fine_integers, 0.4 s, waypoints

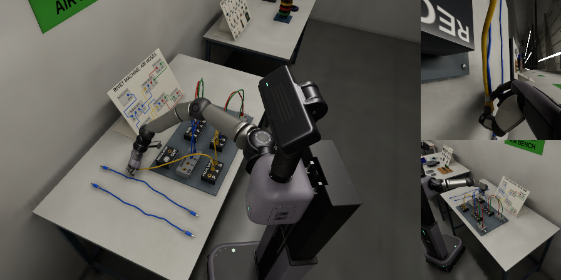R 577 -330 10, 49 -6 -87, 11 99 0, 3, tips 15 27 90, 16 47 91, 6 37 53, -8 35 48. Base. Camera 325 454 1118, -9 -65 -76, -100 9 4
57686,-33014,1003,1464,26209,-402,268,1482,2679,8984,1626,4701,9150,551,3713,5320,-848,3548,4775,0,0,0

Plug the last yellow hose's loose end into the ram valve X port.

57686,-33014,10003,1446,26217,-389,0,1580,3882,8375,1785,3504,8393,552,3754,5281,-844,3501,4805,6,-4,-1
